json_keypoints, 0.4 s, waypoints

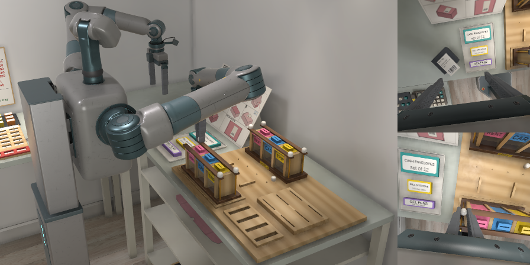R 492 118 150, 0 0 -100, 1 -100 0, 18. L 455 445 269, 0 0 -100, 0 -100 0, 128. Base. Camera -306 -1423 1040, 41 80 -45, 89 -46 -1
{"right": {"points": [492.1, 117.6, 270.4, 492.0, 136.9, 150.4, 492.2, 98.5, 150.3]}, "left": {"points": [455.7, 445.5, 388.5, 455.5, 371.3, 268.7, 455.4, 519.3, 268.4]}, "base": [0.0, 0.0, 0.000]}

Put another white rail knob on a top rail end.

{"right": {"points": [492.4, 118.5, 271.4, 492.2, 145.2, 151.4, 492.5, 91.8, 151.4]}, "left": {"points": [455.5, 445.4, 388.6, 455.5, 371.3, 268.6, 455.3, 519.3, 268.5]}}
